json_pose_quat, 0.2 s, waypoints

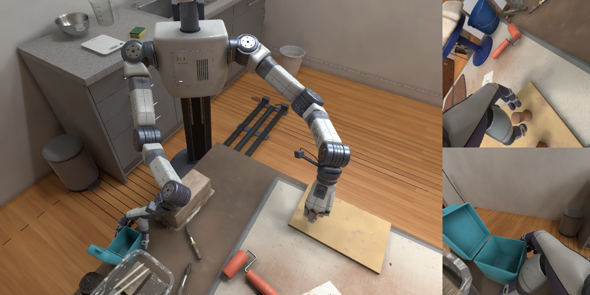R 701 -252 26, 58 -34 -74, -52 -86 -1, 87, tips 15 -6 124, 22 97 125, 4 96 125, -12 97 122, -28 94 107. L 689 362 63, -4 28 -96, -73 64 22, 35, tips 15 -22 124, 23 -71 125, 6 -73 125, -10 -41 60, -22 -40 55. Base. Camera 1102 -12 852, -68 9 -73, 13 99 0
{"right": {"position": [0.701, -0.252, 0.026], "rotation": [0.093, 0.899, -0.252, 0.346], "gripper": 0.087, "thumb": [0.015, -0.006, 0.124], "index": [0.022, 0.097, 0.125], "middle": [0.004, 0.096, 0.125], "ring": [-0.012, 0.097, 0.122], "little": [-0.028, 0.094, 0.107]}, "left": {"position": [0.689, 0.362, 0.063], "rotation": [0.038, -0.398, 0.906, 0.139], "gripper": 0.035, "thumb": [0.015, -0.022, 0.124], "index": [0.023, -0.071, 0.125], "middle": [0.006, -0.073, 0.125], "ring": [-0.010, -0.041, 0.060], "little": [-0.022, -0.040, 0.055]}, "base": [0.000, 0.000, 0.000]}

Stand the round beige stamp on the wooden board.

{"right": {"gripper": 0.085, "thumb": [0.015, -0.004, 0.124], "index": [0.021, 0.097, 0.125], "middle": [0.004, 0.097, 0.125], "ring": [-0.012, 0.098, 0.121], "little": [-0.028, 0.097, 0.106]}, "left": {"gripper": 0.036, "thumb": [0.015, -0.021, 0.124], "index": [0.023, -0.071, 0.126], "middle": [0.007, -0.072, 0.125], "ring": [-0.010, -0.040, 0.062], "little": [-0.022, -0.040, 0.058]}}
